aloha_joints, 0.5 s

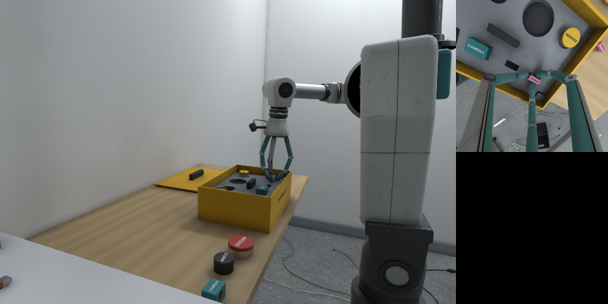R joints 95 92 -88 133 -92 90 -54, 328 -344 84, 5 -3 -100, 7 -100 3, 21, tips 0 -16 199, 14 8 200, -15 9 199. Torso joints 283. Base. Camera 79 539 343, 42 -89 -19, -90 -43 2
[1.663, 1.613, -1.537, 2.319, -1.605, 1.576, -0.936, 0.12, 0.000, -0.016, 0.199, 0.014, 0.008, 0.200, -0.015, 0.009, 0.199, 0.283, 0.000, 0.000, 0.000]

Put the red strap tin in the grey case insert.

[1.710, 1.462, -1.449, 2.377, -1.504, 1.676, -0.716, 0.12, 0.000, -0.017, 0.199, 0.014, 0.009, 0.200, -0.015, 0.009, 0.199, 0.283, 0.000, 0.000, 0.000]
